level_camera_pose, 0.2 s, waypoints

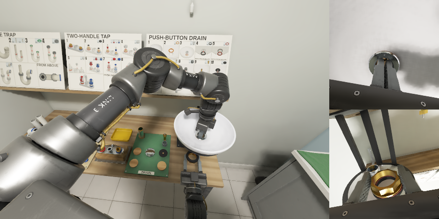R 138 578 317, 10 -15 98, -100 0 10, 54. L 184 491 395, 0 100 -1, 49 0 87, 3. Base. Head 21 40. Camera 1468, 0 64 77, 100 0 0
R534644329510485598400500510054 L546623349500600499549500587003 B500500500 E500500

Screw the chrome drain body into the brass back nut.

R538645328520485597402500521044 L546624349500600499550500586016
